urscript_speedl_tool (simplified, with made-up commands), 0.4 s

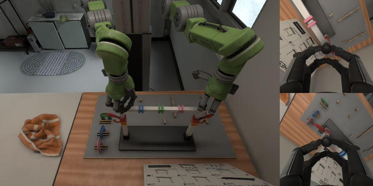R -72 465 340, -1 100 0, 72 1 70, 20, tips 18 -17 146, 18 19 146, -18 5 141, -18 -5 141. L 247 466 337, 0 100 0, 56 0 83, 20, tips 20 17 146, 18 -18 146, -18 -5 141, -18 4 141. Base. Camera 786, -1 75 66, 100 2 0

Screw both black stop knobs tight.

right: speedl(in_tool([-0.001, -0.006, 0.000, 0.00, 0.01, 0.24]), a=5)
right: rq_move(244)
right: set_thumb([0.000, -0.003, 0.004])
right: set_index([-0.003, 0.004, 0.006])
right: set_middle([0.000, 0.004, 0.005])
right: set_ring([0.000, -0.004, 0.005])
left: speedl(in_tool([0.001, -0.004, 0.000, 0.00, 0.00, 0.23]), a=5)
left: rq_move(246)
left: set_thumb([-0.002, 0.003, 0.002])
left: set_index([0.003, -0.004, 0.005])
left: set_middle([0.000, -0.003, 0.003])
left: set_ring([0.000, 0.001, 0.003])
set_base([0.000, 0.000, 0.000])
